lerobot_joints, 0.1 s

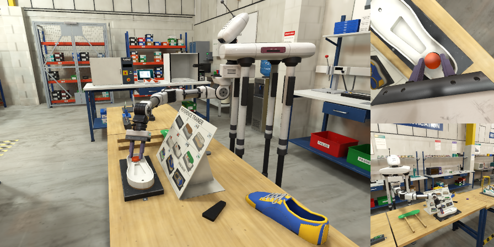R joints -17 89 -91 65 -92 64 5, 677 582 66, 8 41 -91, 98 -21 0, 39. Torso joints 654. Base. Camera 382 1564 513, 6 -96 -28, -100 -6 -1
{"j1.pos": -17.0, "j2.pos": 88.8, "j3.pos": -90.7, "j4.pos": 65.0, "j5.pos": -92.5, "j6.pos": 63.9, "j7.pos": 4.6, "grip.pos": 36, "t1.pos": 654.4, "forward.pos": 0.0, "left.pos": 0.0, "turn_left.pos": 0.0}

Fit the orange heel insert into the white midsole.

{"j1.pos": -17.1, "j2.pos": 88.4, "j3.pos": -91.0, "j4.pos": 64.9, "j5.pos": -92.7, "j6.pos": 63.5, "j7.pos": 4.5, "grip.pos": 28, "t1.pos": 654.4, "forward.pos": -0.3, "left.pos": 0.1, "turn_left.pos": 0.0}
